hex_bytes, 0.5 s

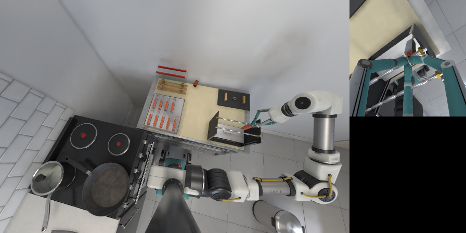R 478 679 216, -9 100 3, 19 4 -98, 0, tips 0 -5 199, 5 3 199, -5 4 199. Camera 913, -1 93 36, 100 1 0

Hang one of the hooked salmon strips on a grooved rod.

7FF80980B800800800EB98007668138A385882677D853819
